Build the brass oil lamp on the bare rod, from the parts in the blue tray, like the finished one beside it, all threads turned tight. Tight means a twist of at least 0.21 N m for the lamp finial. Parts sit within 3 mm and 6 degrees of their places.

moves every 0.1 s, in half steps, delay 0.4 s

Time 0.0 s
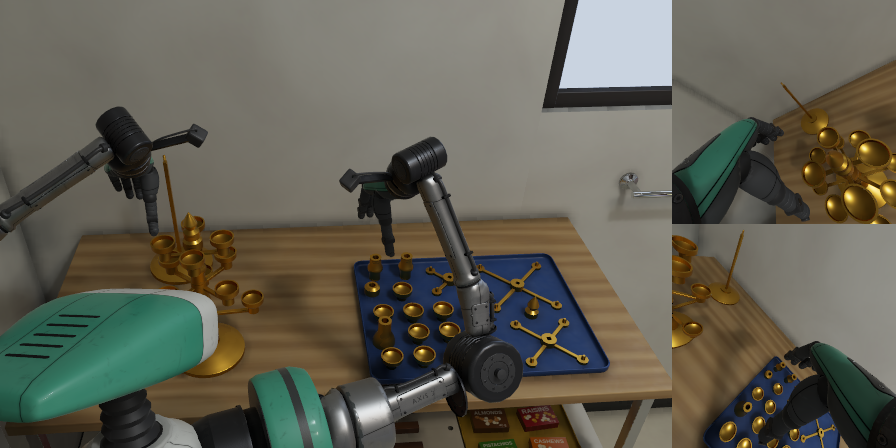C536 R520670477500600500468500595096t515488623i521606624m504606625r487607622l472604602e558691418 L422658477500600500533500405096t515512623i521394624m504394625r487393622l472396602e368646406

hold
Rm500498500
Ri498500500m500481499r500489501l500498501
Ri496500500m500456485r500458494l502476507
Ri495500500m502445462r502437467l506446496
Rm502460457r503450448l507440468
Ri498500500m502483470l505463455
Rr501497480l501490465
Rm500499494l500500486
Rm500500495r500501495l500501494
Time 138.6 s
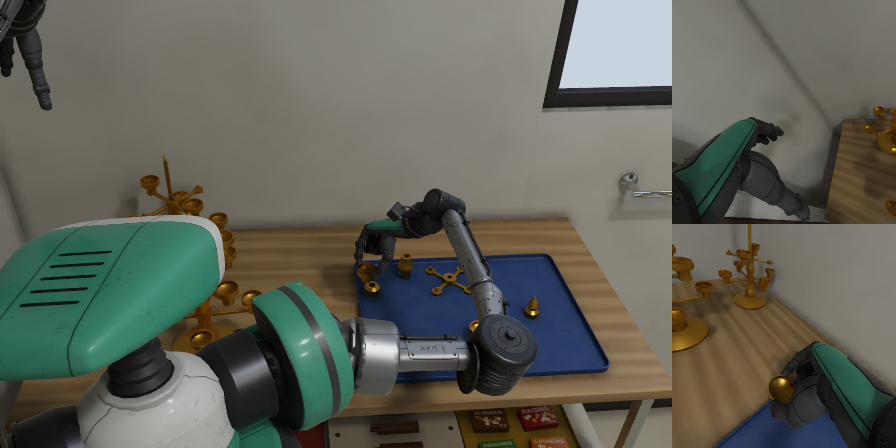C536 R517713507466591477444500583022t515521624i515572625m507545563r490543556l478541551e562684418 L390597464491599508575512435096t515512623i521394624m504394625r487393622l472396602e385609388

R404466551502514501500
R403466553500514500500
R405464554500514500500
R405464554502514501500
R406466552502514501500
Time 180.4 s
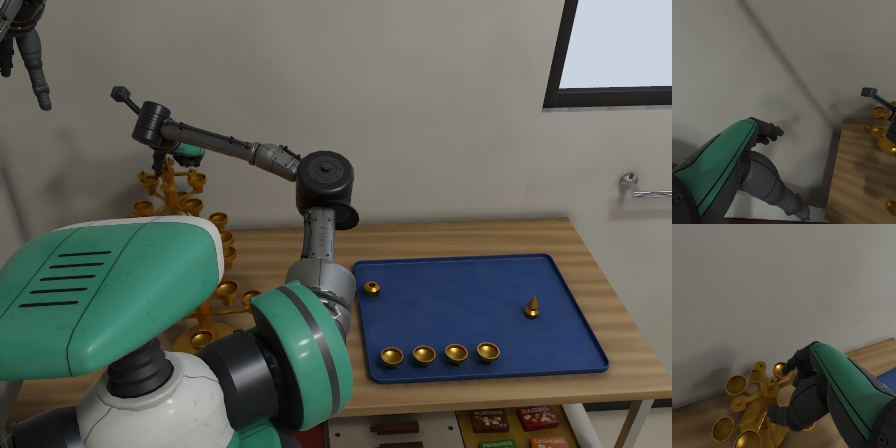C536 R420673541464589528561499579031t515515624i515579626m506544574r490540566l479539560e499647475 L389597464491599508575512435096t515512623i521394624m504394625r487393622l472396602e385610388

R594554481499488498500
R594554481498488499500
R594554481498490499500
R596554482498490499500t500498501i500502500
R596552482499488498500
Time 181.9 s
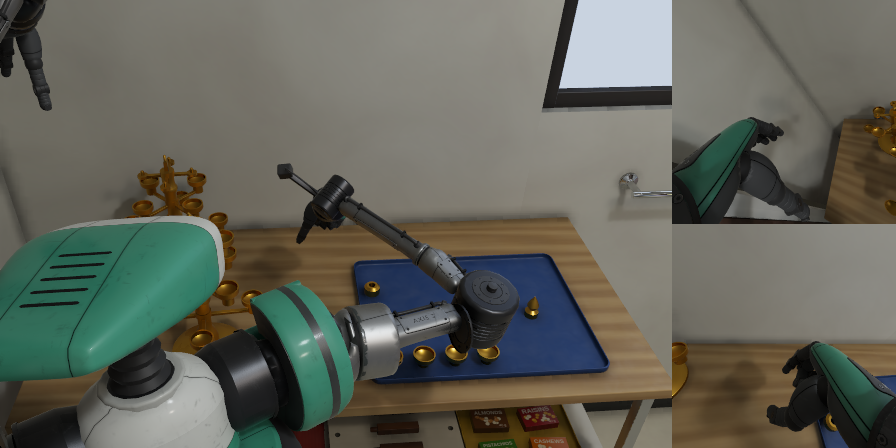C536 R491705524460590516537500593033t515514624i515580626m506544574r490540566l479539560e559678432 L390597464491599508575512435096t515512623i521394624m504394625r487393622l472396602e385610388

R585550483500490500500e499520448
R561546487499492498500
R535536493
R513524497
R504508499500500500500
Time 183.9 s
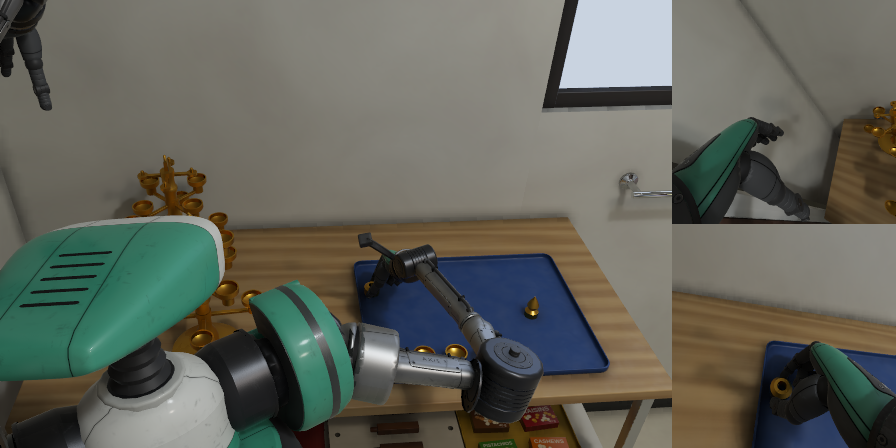C536 R524738517459591510525500597017t515525624i515569626m506544574r490540566l479539560e562687407 L390597464491599508575512435096t515512623i521394624m504394625r487393622l472396602e385609388

Rm500500497r500500497l500500498
Rm500500497r500500497l500500498
hold
Rm500500497r500501498l500501498
R500494500
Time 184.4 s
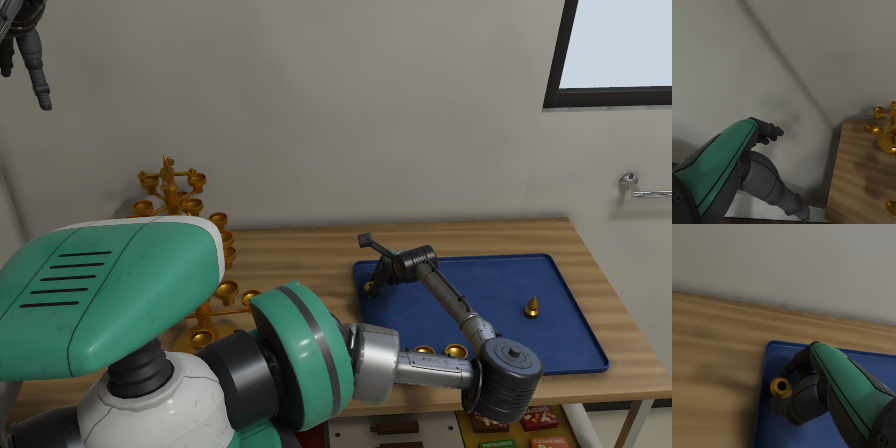C536 R524738517459591510525500597015t515526624i516568625m506544568r490540561l479540555e562687407 L390597464491599508575512435096t515512623i521394624m504394625r487393622l472396602e385609388

R500488500
R498472499m500501498r499501499l500501499
R491458502
R467440508
R438428515r500501499l500500499e501488537
R418422520e498488553
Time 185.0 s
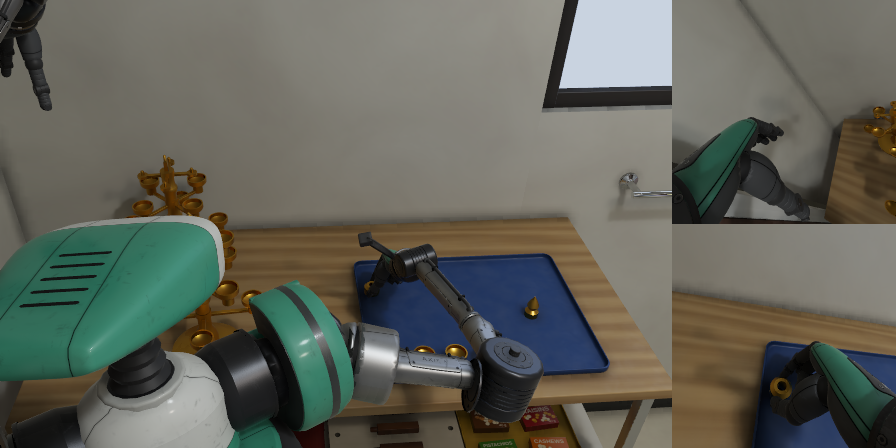C536 R524737517459591510525500597015t515526624i516568625m506544564r491541558l479541552e562686407 L390597464491599508575512435096t515512623i521394624m504394625r487393622l472396602e385609388

R414422521e496484561
R414422521e492480568
R414422521e487478575
R414422521
R414422519
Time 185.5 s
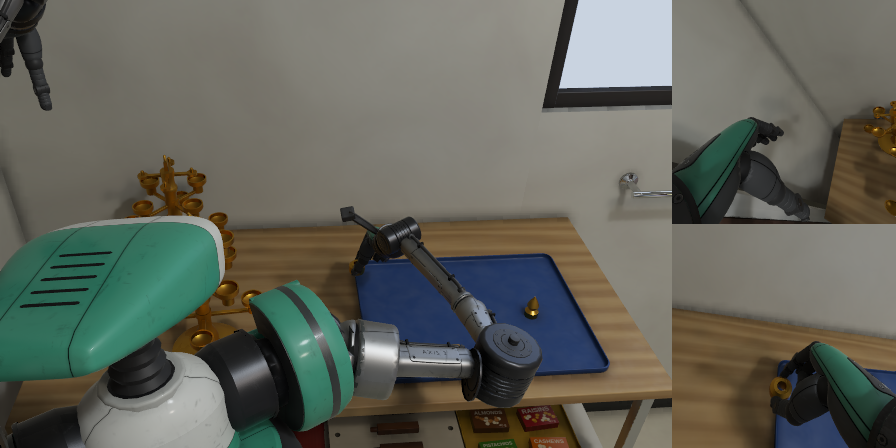C536 R513722520459591510525500597015t515526624i516568625m506545563r490542556l478542551e562684413 L390597464491599508575512435096t515512623i521394624m504394625r487393622l472396602e385609388

R414424519
R414422521
R414422521
R414424521
R408432521
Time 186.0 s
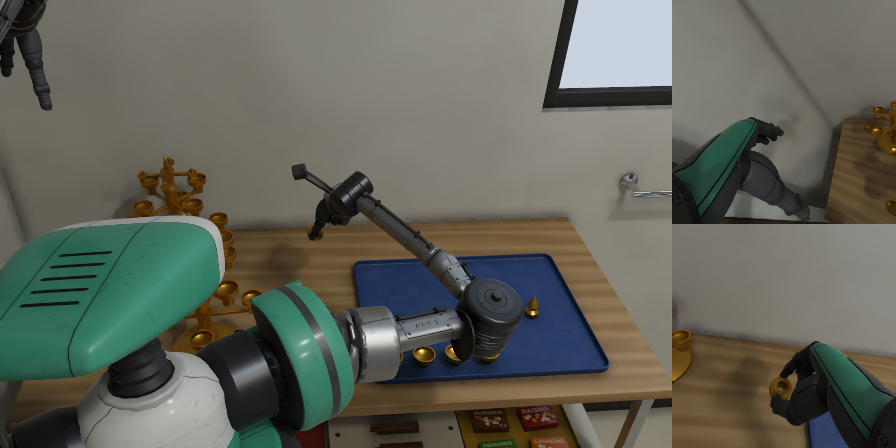C536 R491702526459591510525500597015t515526624i516568625m506545563r490542556l478542551e559677433 L390597464491599508575512435096t515512623i521394624m504394625r487393622l472396602e385609388

R403442522
R398448525e430448562
R396452525e423446558
R396452525t503519495r500501500e416448552
R396454525e409452546
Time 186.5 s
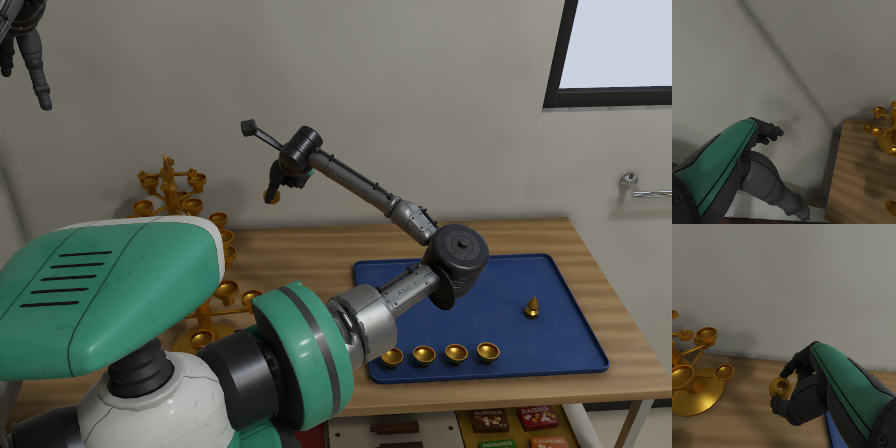C536 R469683531459591510525501597015t515526624i516568625m506545563r490542556l478542551e547666453 L390597464491599508575512435096t515512623i521394624m504394625r487393622l472396602e385609388

R396454525e405456539
R396454525e401458532
R399454523
R406458521
R430480515
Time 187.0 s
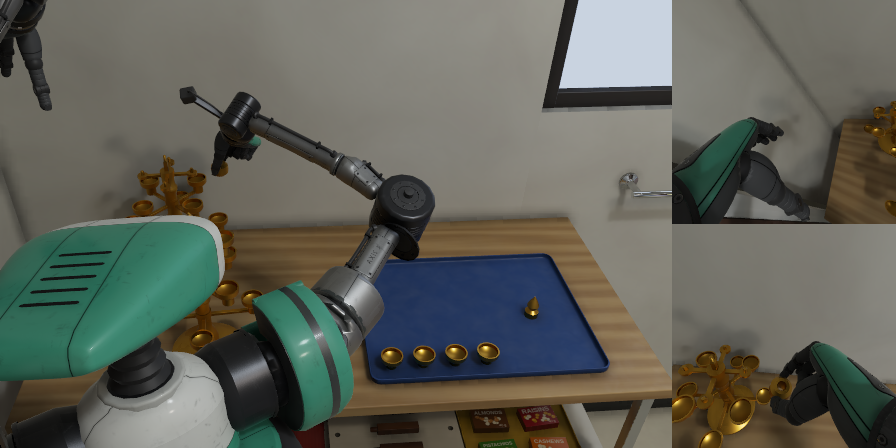C536 R442670538459591510525501597015t515526624i516568625m506545563r490543556l478542551e526652468 L390597464491599508575512435096t515512623i521394624m504394625r487393622l472396602e385609388

R456498511
R483506508
R497502503
hold
hold
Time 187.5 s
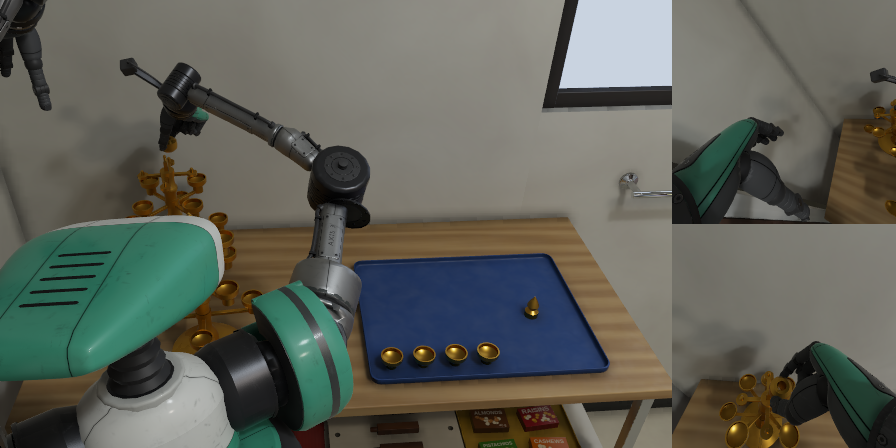C536 R417660544459591510525501597015t515526624i516568625m506545563r490543556l478542551e501644474 L389597464491599508575512435096t515512623i521394624m504394625r487393622l472396602e385609388

R501508496501500498500
R503518497499500496500
R502524499
R502520501
R500522500
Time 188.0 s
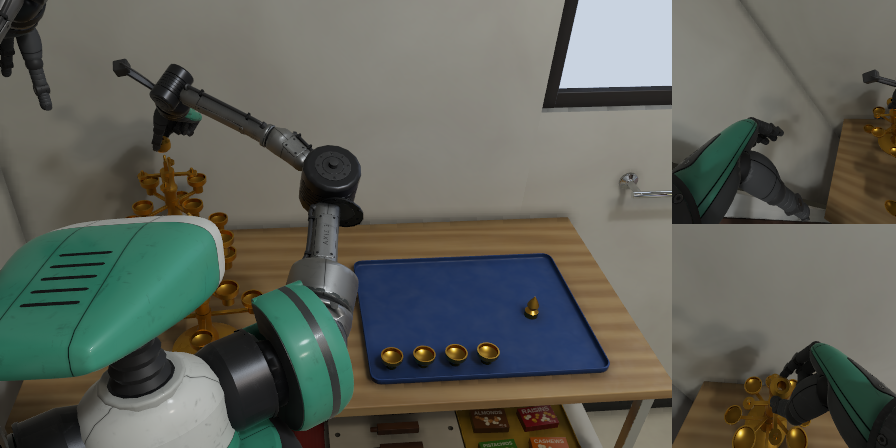C536 R415661545459591510525500597015t515526624i516568625m506545563r490543556l478542551e499644474 L390597464491599508575512435096t515512623i521394624m504394625r487393622l472396602e385609388

R500522500
R500522500
R500520500e506504500
R500522500e509502498
R500520500t502514496i501486496
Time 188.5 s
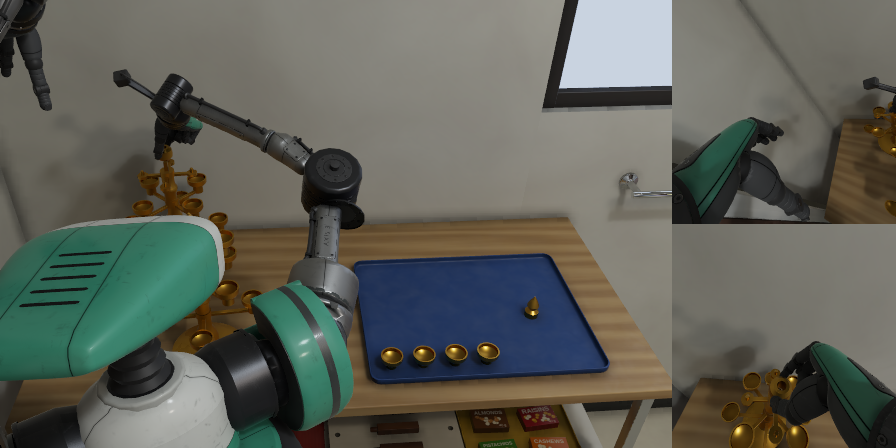C536 R415667545461591510525500597015t515526624i516568625m506545563r490543556l478542551e500646475 L390597464491599508575512435096t515512623i521394624m504394625r487393622l472396602e385609388

R500510500t501505499i500495499
R501506498t500499500i500501500
Rt500499500i501501500
Rt500498500i501502500
Rt500498500i500502500
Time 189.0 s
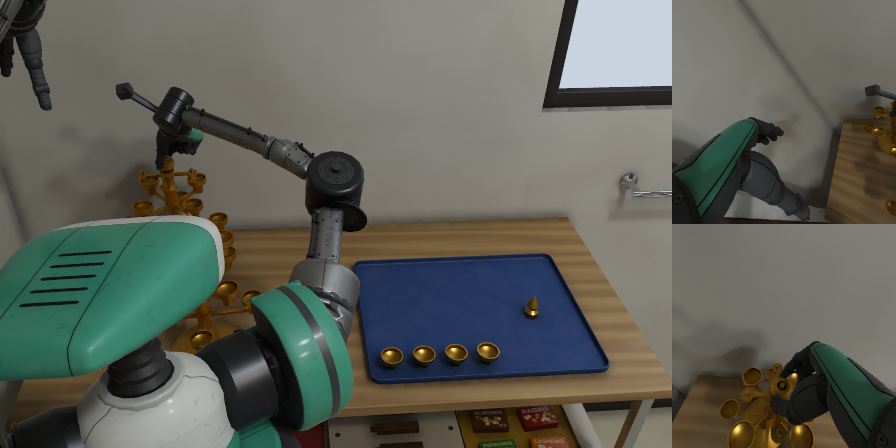C536 R415673545461591510525500597015t515526624i516568625m506545563r490543556l478542551e501647475 L390597464491599508575512435096t515512623i521394624m504394625r487393622l472396602e385609388

Rt500494500i500505500m500500502r500499501l500499501
Rt499490500i499509500m500499506r500498504
Rm500498507l501498505
Rm500499507r500499507l501499504
Rt500498500m500500505
Rm500501504r500500504l501499503
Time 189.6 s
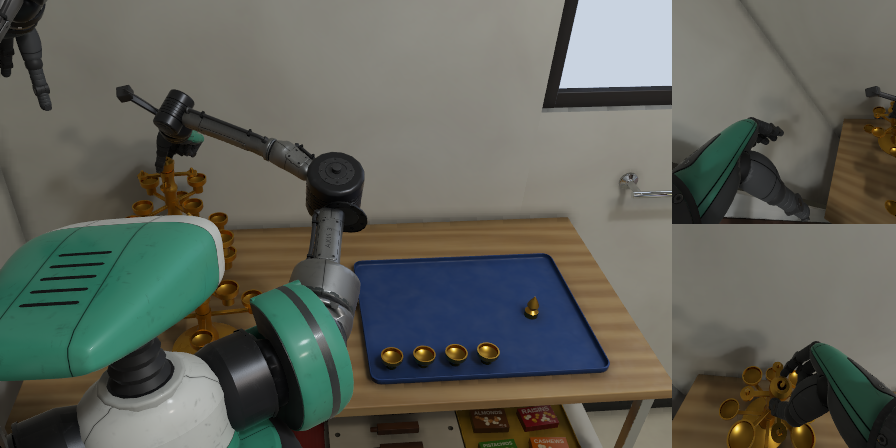C536 R415674545461591510525500597022t516522624i516572625m506545563r490543556l478541551e501648475 L390597464491599508575512435096t515512623i521394624m504394625r487393622l472396602e385609388

Rr500500502
Rr500500502l500499502
Rl500500502
hold
hold
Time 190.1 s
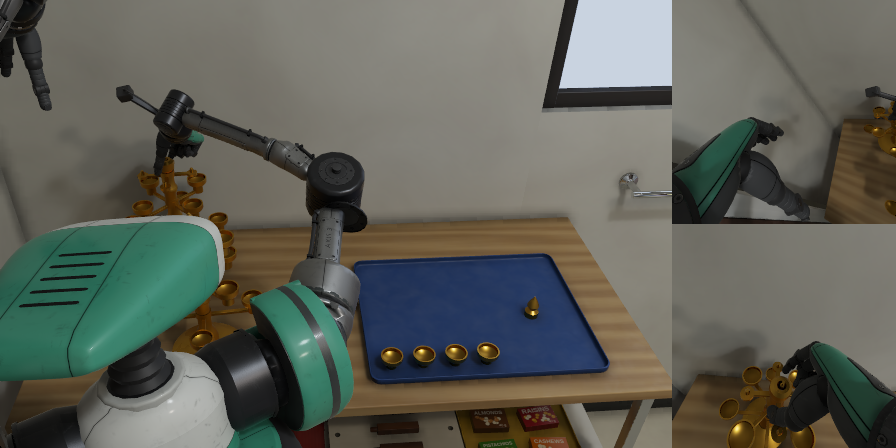C536 R415674545461591510525500597033t515514624i515580625m506543573r490541564l479539556e501648475 L390597464491599508575512435096t515512623i521394624m504394625r487393622l472396602e385609388

R522490495
R546480489
R575472480500498500500
R594472471500494500500
R605488463500490500500
R606506458500486500500
R603524455498482499500
